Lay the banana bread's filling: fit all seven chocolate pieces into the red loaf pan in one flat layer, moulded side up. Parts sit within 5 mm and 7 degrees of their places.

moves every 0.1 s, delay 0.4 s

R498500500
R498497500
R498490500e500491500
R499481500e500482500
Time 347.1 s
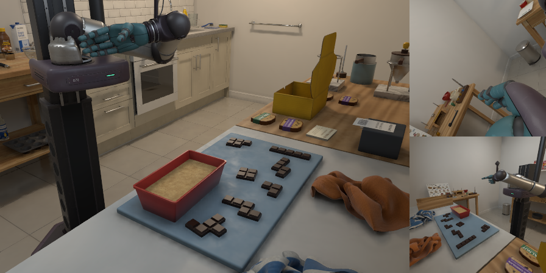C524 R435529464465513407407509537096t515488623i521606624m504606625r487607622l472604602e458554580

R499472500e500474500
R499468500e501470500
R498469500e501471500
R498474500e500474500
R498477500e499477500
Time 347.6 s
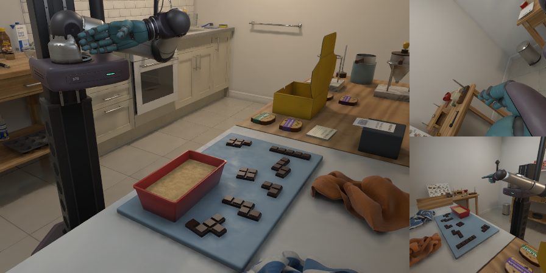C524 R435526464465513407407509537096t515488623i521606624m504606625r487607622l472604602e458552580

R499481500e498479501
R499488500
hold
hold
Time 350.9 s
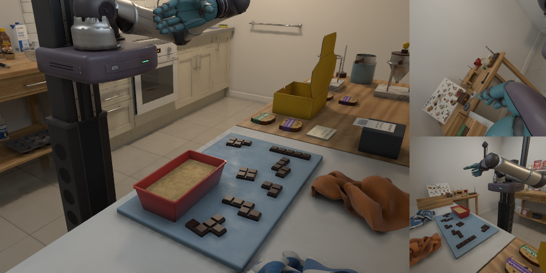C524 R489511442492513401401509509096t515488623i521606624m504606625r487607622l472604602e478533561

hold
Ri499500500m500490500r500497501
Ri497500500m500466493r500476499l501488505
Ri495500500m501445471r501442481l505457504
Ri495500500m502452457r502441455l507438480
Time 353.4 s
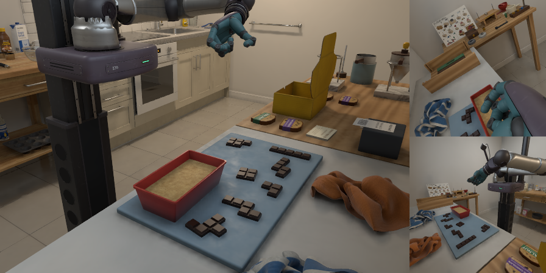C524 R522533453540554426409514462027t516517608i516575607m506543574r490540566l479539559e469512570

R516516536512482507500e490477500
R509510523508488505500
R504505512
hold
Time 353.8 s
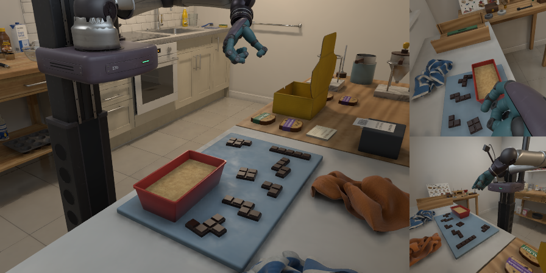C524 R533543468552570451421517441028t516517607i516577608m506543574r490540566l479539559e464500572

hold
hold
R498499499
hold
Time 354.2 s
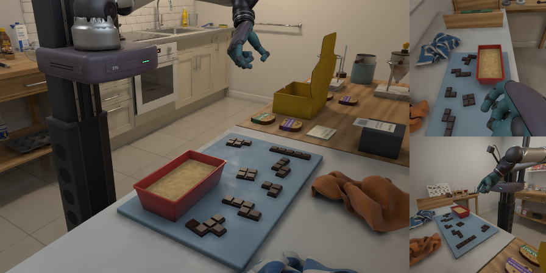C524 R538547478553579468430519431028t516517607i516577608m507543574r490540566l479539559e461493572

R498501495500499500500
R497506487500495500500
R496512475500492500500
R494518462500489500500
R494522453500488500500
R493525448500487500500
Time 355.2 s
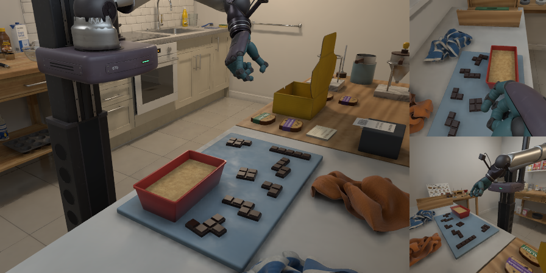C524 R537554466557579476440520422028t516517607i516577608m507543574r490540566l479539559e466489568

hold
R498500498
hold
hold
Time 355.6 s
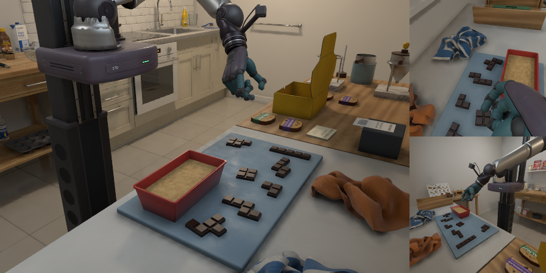C524 R536562452559579483450520416028t516517607i516577608m507543574r490540566l479539559e477480556

R499499500499499499500
hold
hold
R498499500
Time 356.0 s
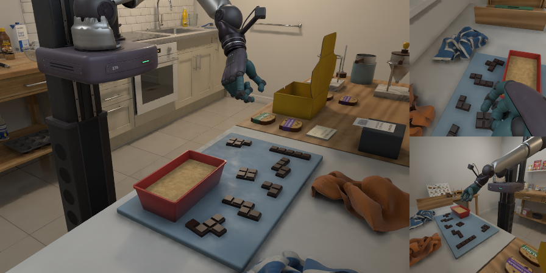C524 R535562451559579484450519415028t516517607i516577608m507543574r490540566l479539559e478478554

hold
hold
hold
hold
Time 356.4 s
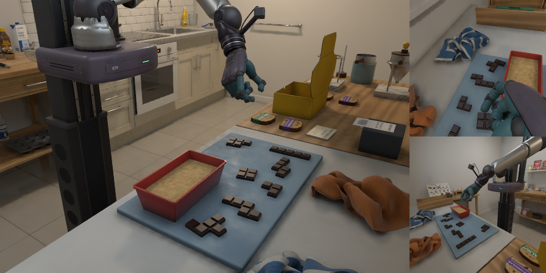C524 R535562451560579483451519415028t516517607i516577608m507543574r490540566l479539559e478478554

R497499500
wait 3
R499499499
hold
R499499499500499500500t500504500i500496500
R499501496501493503500t500506499i500494498m500500499
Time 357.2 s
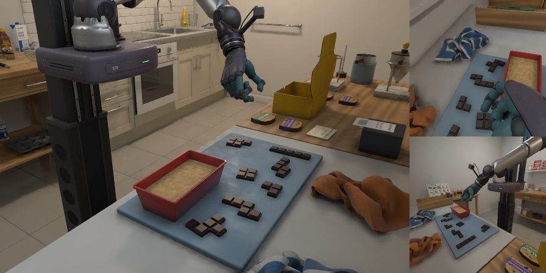C524 R535562451560579483451519415028t516517607i516577608m507543574r490540566l479539559e478477554

R499504492501485506500t500503500i500497500m499500500
R501511483502476510500t501505498i501494498m500500499r500501499l500500499
R502517477501470512500t502512497i502488496m500500497r500500497l501500498
R504521472500467513500t501500500i500498500m500501500r500501500l501500500
R506522472498466513500t500495501i499506502m500500502r500500501l500500501
R507524471497466513500m500500502
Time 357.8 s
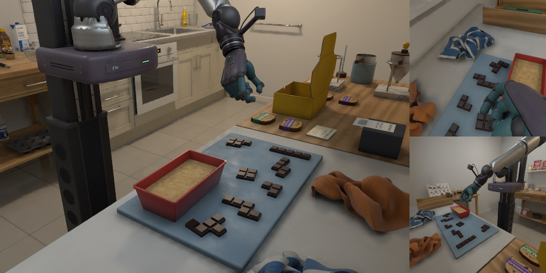C524 R535563450557581490459518410022t516521606i517573607m506543574r490540566l479539559e479472549

R507526470496466512500m500500501
R506528469495467512500
R506529468493467511500
R506531469492467511500
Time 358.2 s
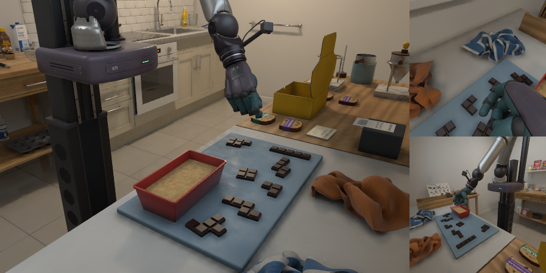C524 R536571442544589509493514401019t517523606i517571607m506544574r490540565l479539559e484454515

R505532470491467510500
R505532470491467509500
R505533470490467508500
R505533471489467507500
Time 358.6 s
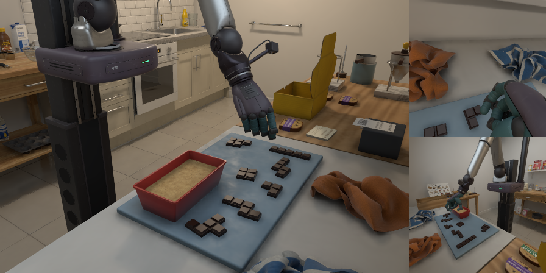C524 R538581432525595517530509405022t517521606i517573607m506544574r490540566l479539559e485453485

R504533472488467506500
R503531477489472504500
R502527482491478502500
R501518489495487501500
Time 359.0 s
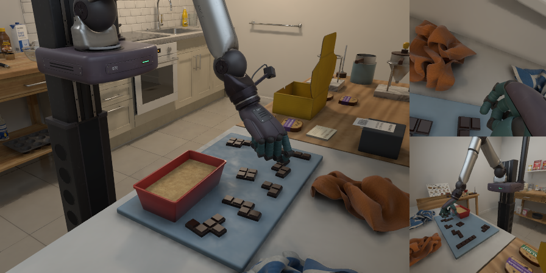C524 R540592421508599512564504423022t517521606i517573607m506544574r490540566l479539559e485460463

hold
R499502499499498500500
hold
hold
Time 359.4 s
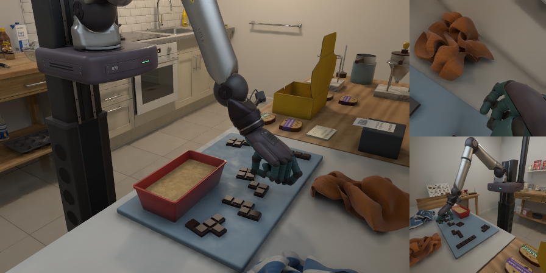C524 R541602413500600501585500447022t517521606i517573607m506544574r490540566l479539559e483471448

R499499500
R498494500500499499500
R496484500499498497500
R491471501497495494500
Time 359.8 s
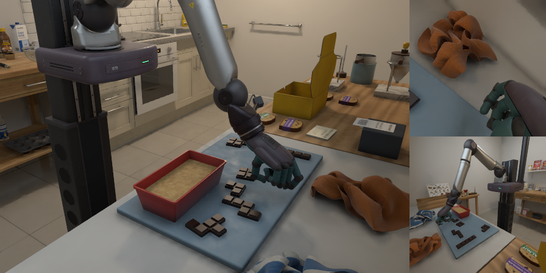C524 R541604412500600500587500450022t517521606i517573607m506544574r490540566l479539559e483473445

R483461502496492491500
R476455503495489488500
R470455503494487486500
R466458503494485484500
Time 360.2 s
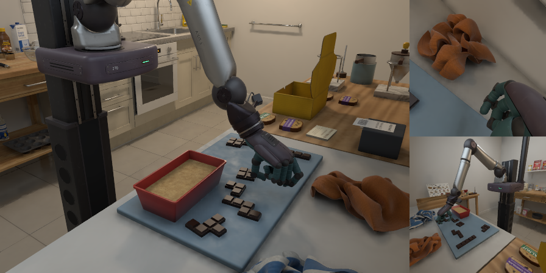C524 R541601412502600499587498451022t517521606i517573607m506544574r490540566l479539559e481472445

R463462503495484483500
R464467503496485484500e446488480
R468474503497487485500
R476482504498490489500
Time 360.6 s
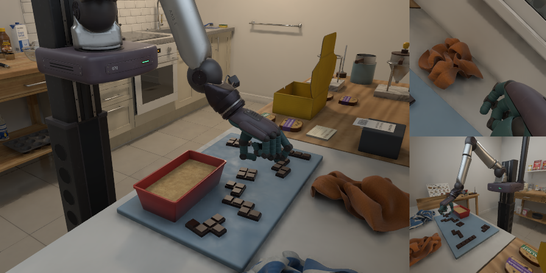C524 R534586413516598493591483463022t517521606i517573607m506544574r490540566l479539559e468462441

R486491503500494493500
hold
hold
hold
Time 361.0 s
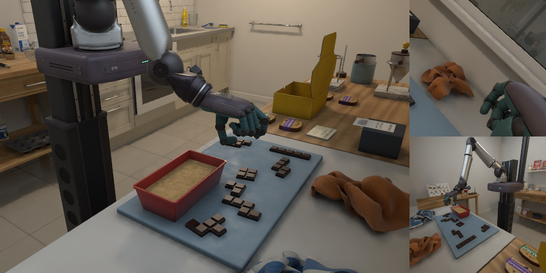C524 R523575414535593492591464480022t517521606i517573607m506544574r490540566l479539559e450456435

hold
hold
hold
hold
R500499502
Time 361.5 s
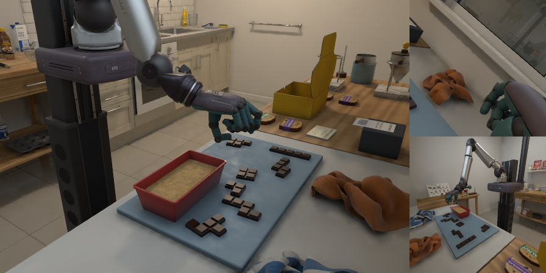C524 R521574414539592494590460484022t517521606i517573607m506544574r490540566l479539559e446456433

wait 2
R499500501
hold
R500503504500501503500t499492504i499507503
R504511512501503508500
R509522523502505513500
R514536533503506517500
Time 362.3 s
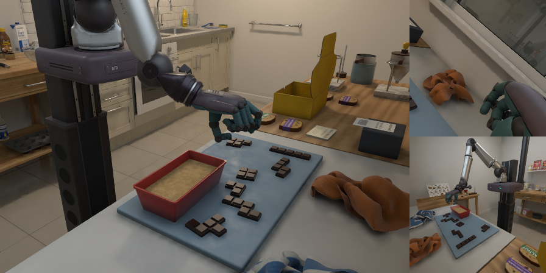C524 R521574414539592494590460484022t517521606i517573607m506544574r490540566l479539559e446456433

R517546540504507520500t499500500
R518552543504507520500
R516551541504507518500
R512546534504506515500
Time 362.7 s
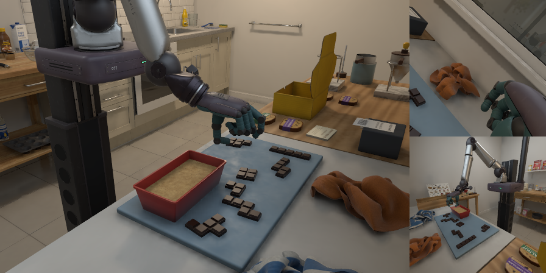C524 R523579419530595494593470480033t516513610i516580610m506544574r490540566l479539559e450456435

R508534523503504511500
R504519512
hold
hold
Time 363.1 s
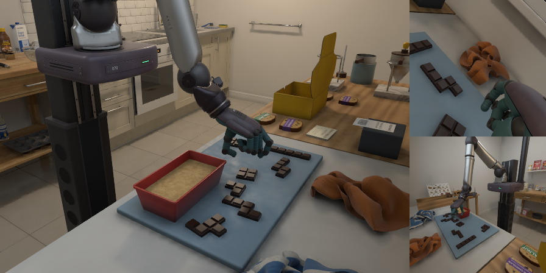C524 R528596433507600498595492471033t515514610i516580610m506544574r490540566l479539559e471462443

hold
R499500500
hold
R499502500
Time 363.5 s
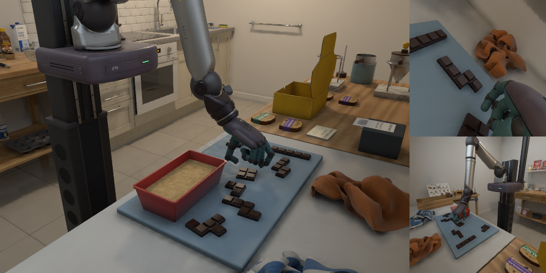C524 R530603437500600500595500469033t515514610i516580610m506544574r490540566l479539559e480467448

R499504500500501500500
R500506501
R500506501
R499506501
R499506500
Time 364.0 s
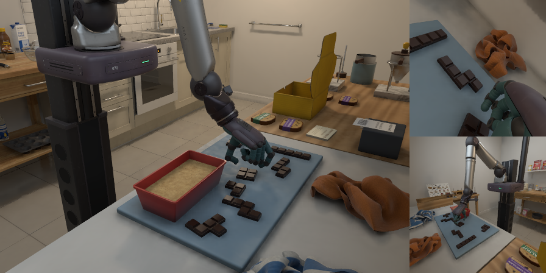C524 R530604437500600500595500469033t515514610i516580610m506544574r490540566l479539559e481467448

R498507500
R499507500
R499506500
R499505500
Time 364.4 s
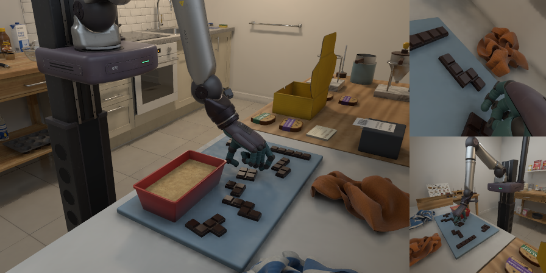C524 R530606437500600500595500468033t515514610i516580610m506544574r490540566l479539559e482469448

R499504499
R499504500
R499504500
R499499500
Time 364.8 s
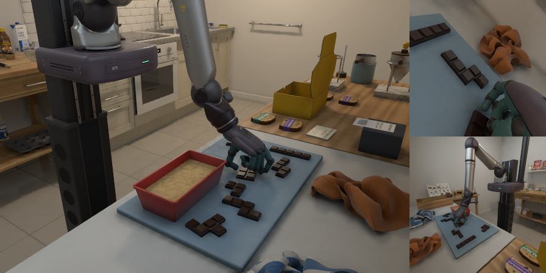C524 R530609437500600500595500468033t515514610i516580610m506544574r490540566l479539559e483471448

hold
hold
hold
hold
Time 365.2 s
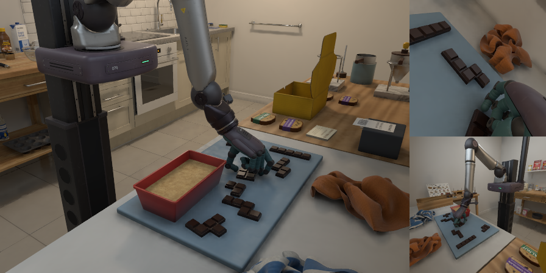C524 R530610437500600500595500468033t515514609i516580610m506544574r490540566l479539559e484472448

hold
R498501501t501503497i501497497
R498502501t501504497i501495497
Rt501505497
R499501500t500504499i500495500
Rt500501500i500499500
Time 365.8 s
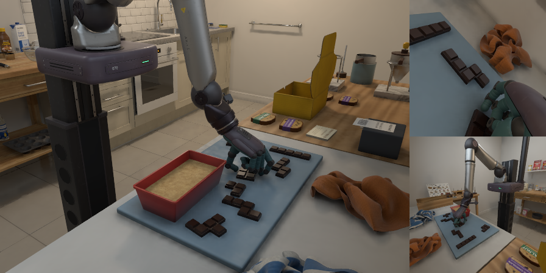C524 R530609437500600500595500468033t515514610i516580610m506544574r490540566l479539559e484472448

Rt500503500i500497499m500500499r500500499l500500499
Rt501505499i501495498m500500497r500500497l501500497
Rt500506499i501494498
R499497500t500507499i501493499m500500497r500500497l501501497
R499493500m500500497r500500497l501501498
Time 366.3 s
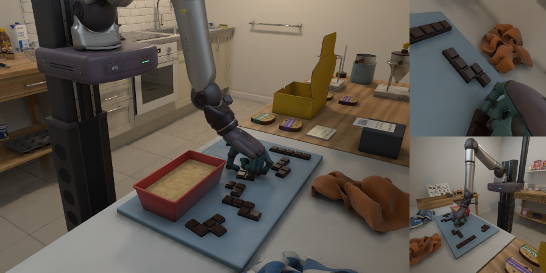C524 R530610437500600500595500468027t516518607i516576608m506544574r490540566l479539559e484473448

R499488500m500500497l500500498
R499485500i501494498m500500497r500500497l500500498
R499481500
R499480500t501507498m500500497r500501497l500501498
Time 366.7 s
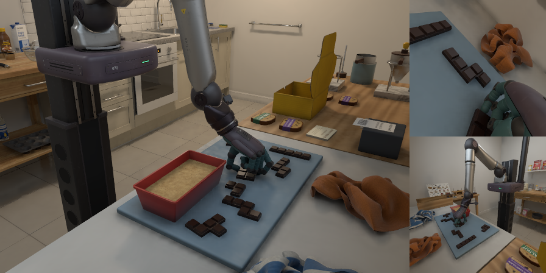C524 R530610437500600500595500468026t516518607i516575607m506544571r490540562l479539556e484472448

R499484500
Rm500500497l500501498
Rm500501497r499501499
R499499500
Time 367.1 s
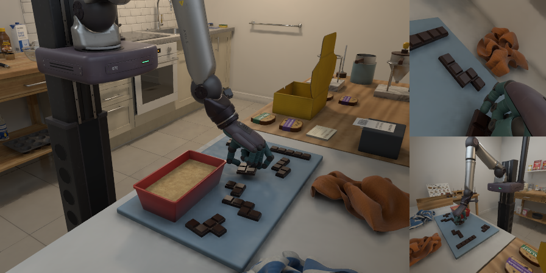C524 R530605437500600500595500468026t516518607i517574608m506544567r491540559l479540553e482469449

hold
Rr500501499l500501500
hold
hold
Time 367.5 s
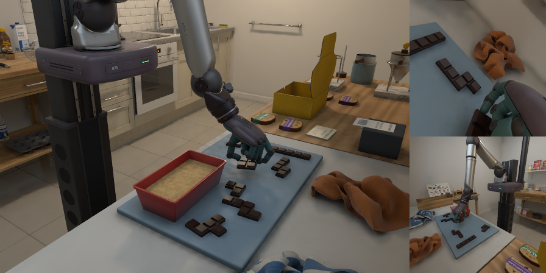C524 R530602437500600500595500468026t516518607i517574608m506544563r490541557l478541551e480465449

hold
R499499499
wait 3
R497490499500507499500
R493480496500515500500
R485473491500525500500
R477473485500532500500
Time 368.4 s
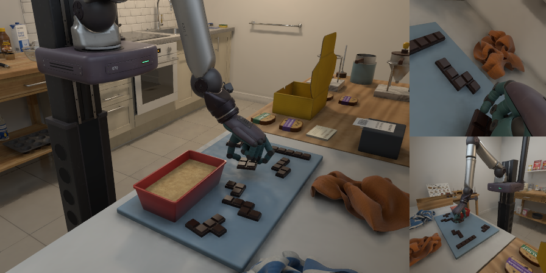C524 R530602437500600500595500468026t516518607i517574608m506545563r490542556l478542551e480465449

R470478480500536500500
R466482477501538501500
R463487475501538501500
R462490474501538501500
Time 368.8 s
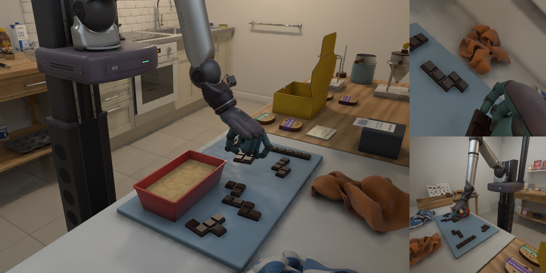C524 R527596435500600500587500451026t516518607i517574608m506545563r490542556l478542551e481460456

R460494473500538501500
R460496472500538501500
R459498472500538501500
R459499472501538500500
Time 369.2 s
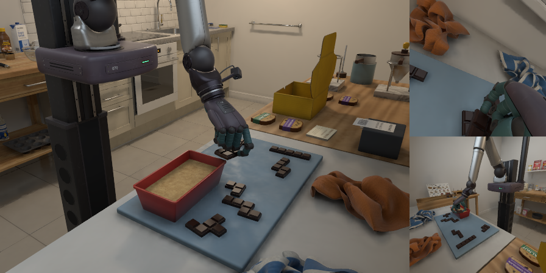C524 R516590428500600501558501418026t516518607i517574608m506545563r490542556l478542551e482455469

R459501472501537500500
R460503472501537500500
R461504473500537501500
R463504474500536500500
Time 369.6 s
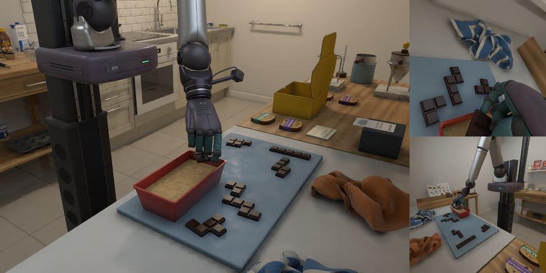C524 R503589419500600502517502401026t516518607i517574608m506545563r490542556l478542551e488457481

R468506477499532500500
R473508481500525500500
R482507488500515501500
hold
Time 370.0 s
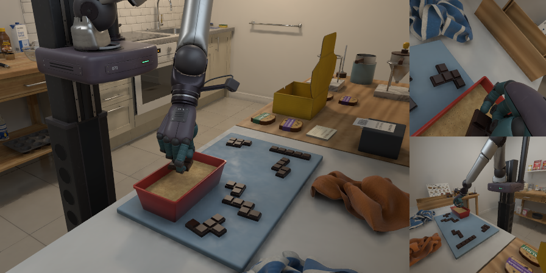C524 R489590409502600504473504404026t516518607i517574608m506545563r490542556l478542551e501472495

hold
hold
hold
R498505500500501500500
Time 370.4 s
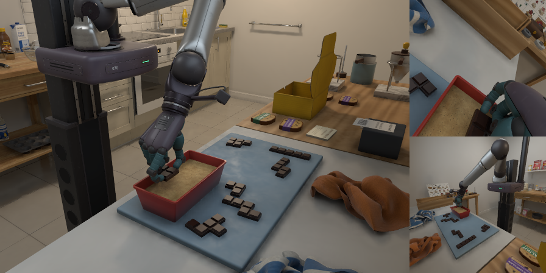C524 R481592404502600503448504415026t516518607i517574608m506545563r490542556l478542551e508490499

R498511500
R498517500
R499518500
R499514500
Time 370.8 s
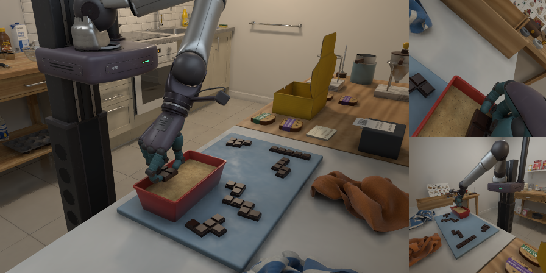C524 R481592404502600503447503415026t516518607i517574608m506545563r490542556l478542551e508492499

R499509500
hold
hold
hold
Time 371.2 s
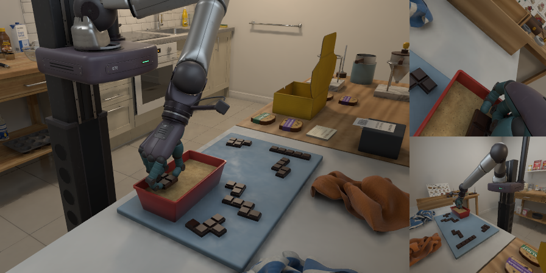C524 R481598404502600503446503416026t516518607i517574608m506545563r490542556l478542551e509495498

Rt500503499i500497499
Rt499500500i500499500
Rt499498501i500502500
Rt500496502i500504500
Rt500496502
Rt500498500i499502501m500499502r500499502l500499501
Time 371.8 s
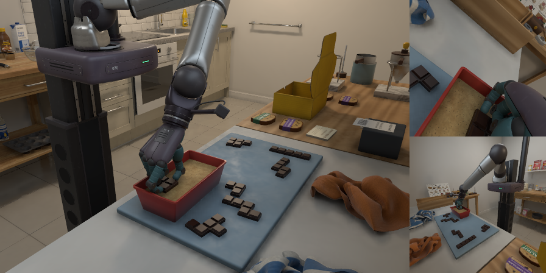C524 R481599404502600503447503416026t516518607i516575608m506545563r490542556l478542551e509496497

Rm500499506r500500504l501498503
Rm500498507r500499503l501497504
R498498500m500499507r500499506l501499505
R498494500m500500505
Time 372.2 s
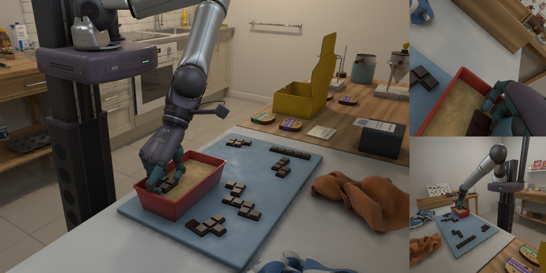C524 R481600404502600503447503416032t516514609i516578608m506545563r490542556l478542551e509496497

R499488500m500501504r500499505l500500503
R499480500r500500502
R499475500r500500502l500500502
R499471500498500501500
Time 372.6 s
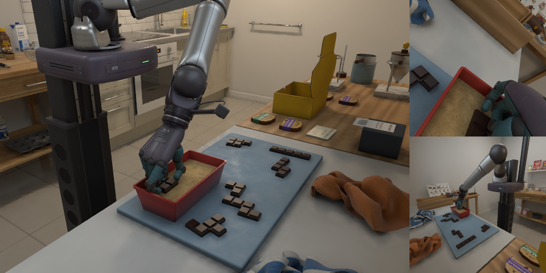C524 R481599404502600503447503416031t516514608i516579609m506543571r490541562l479539556e509496497

R498476500
R499485500
hold
hold
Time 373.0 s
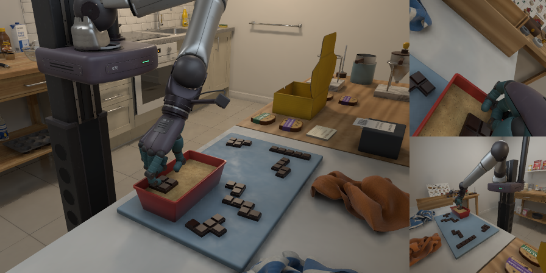C524 R481593404502600502447503416032t516514608i516579609m506544574r490540566l479539559e508492499

hold
hold
hold
R498500499
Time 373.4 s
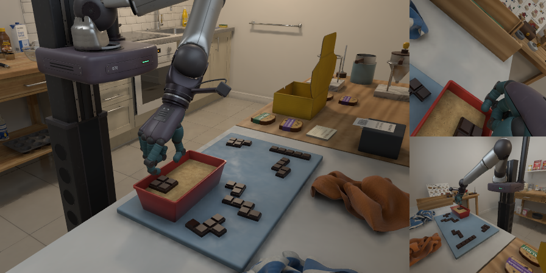C524 R481588404501600501447501416032t516514608i516579609m506544574r490540566l479539559e507490503

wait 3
Ri500501500
Rt514507503i500507502m500500505r500500501
Rt539526501i501530506m498510532r500498514l500499506
Rt551547490i504547500m497553551r496523546l496508530
Rt539561474i508548490m498597528r493575547l487542544
Rt507562466i508530487m500596493r493604512l480576522
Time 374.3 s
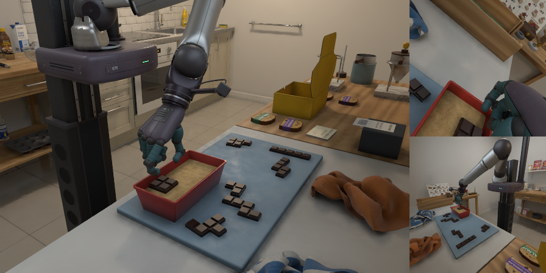C524 R481588404501600501447501415032t516514608i516579609m506544574r490540566l479539559e507490502

Rt491544472i507513490r496579484l483569497
Rt486523485i504506494m501513490r500525487l495536486
Rt492505499i499493507m500492506r500502498l500513490
Rt495487510i491462524m499456520r501474515l502498502
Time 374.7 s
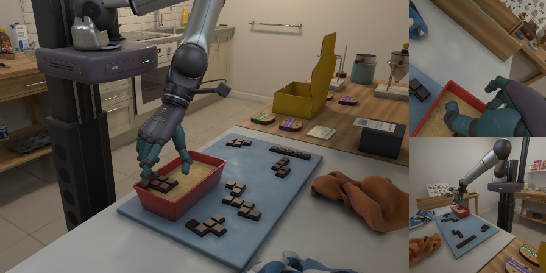C524 R481588403501600501447501416038t570558601i519627610m503596627r486565615l475549592e507490502

Rt488471514i490430527m500413502r504432511l506465514
Rt476459508i495422513m502410465r507408477l514428498
Rt467457496i500449501m503444454r506432451l515431467
Rt476471495i502473496m502483469r503473454l505461457
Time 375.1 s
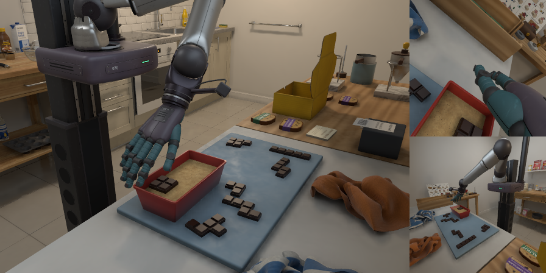C524 R481588403501600501447501416027t560601574i526640601m504646609r483638605l459617591e507490502

Rt486484495i501492498l504491473
Rt495494499m500499494r500500492l504500494
R498500500499499500500t499499498i500497499m500500495l502500497
R499499502498494502500t499500499i500501500
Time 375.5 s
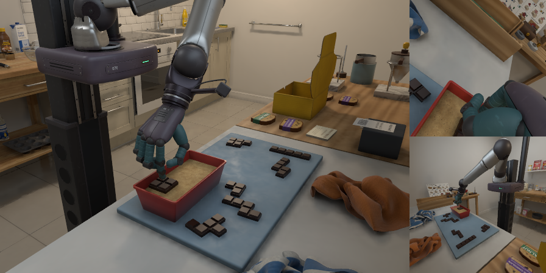C524 R481588404501600501447501416000t536561586i516557627m505546588r489543589l472547588e507490502

R500499506495488503500t499500499i500501500
R502500510493480504500
R503502515490475504500
R503505517489472504500i499502501
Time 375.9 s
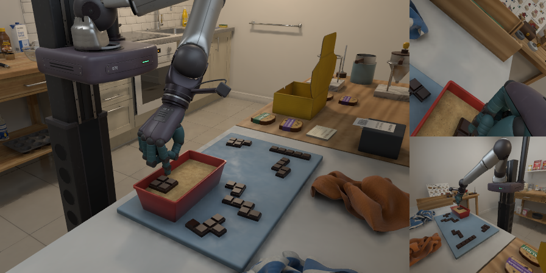C524 R481588403501600501447501415000t522544581i518547624m506543576r490540566l478538562e507490502

R503507517488473503500i499502501
R504510514490477502500
R504513511493482500500
R503514507496489499500
